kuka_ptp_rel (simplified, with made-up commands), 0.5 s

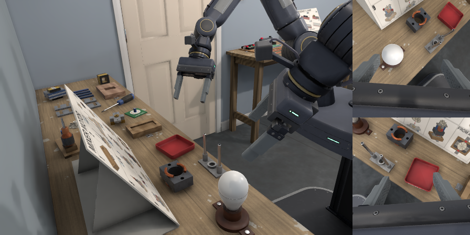R joints 18 20 15 111 14 22 113, 518 -185 165, 48 41 -77, 69 -72 5, 77. L joints -16 25 -20 97 26 43 120, 536 141 201, 32 -47 -82, -66 -73 16, 110. Torso joints 434. Camera 821 484 449, -32 -84 -43, -92 39 -7

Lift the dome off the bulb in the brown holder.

R: PTP_REL {A1 -24.73, A2 16.14, A3 -12.57, A4 -18.52, A5 -14.89, A6 9.92, A7 23.84}
R: GRIP(23.0)
L: PTP_REL {A1 -8.39, A2 4.92, A3 -7.95, A4 -2.94, A5 -9.62, A6 -1.97, A7 14.02}
L: GRIP(78.0)
